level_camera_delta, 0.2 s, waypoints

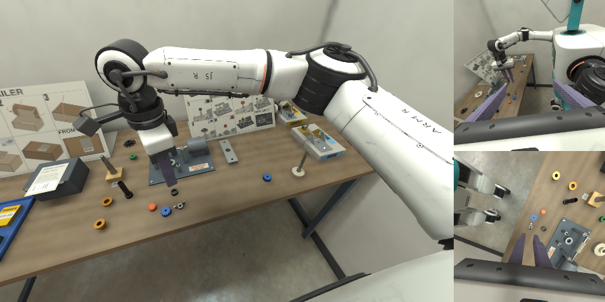R -145 336 261, 0 100 0, -55 0 84, 21. L -313 117 -20, 76 45 46, 51 2 -86, 128. Base. Head -17 43. Camera 1361, 0 69 73, 100 0 0

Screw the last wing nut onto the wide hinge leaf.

R500545505500501500500 L501500501 B500500500
